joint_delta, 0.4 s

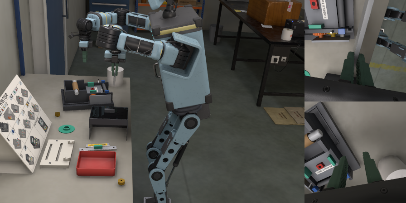R joints 105 41 -91 94 90 -90 57, 506 -219 201, 0 -1 -100, -5 -100 1, 30. L joints 120 13 -103 117 100 -75 8, 322 4 208, 0 1 -100, -100 4 0, 7. Torso joints 488. Base. Camera 283 1873 959, -9 -89 -44, -100 6 7

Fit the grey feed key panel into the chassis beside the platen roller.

R499499500499500501500500 L496428515470503503538493 B500500500
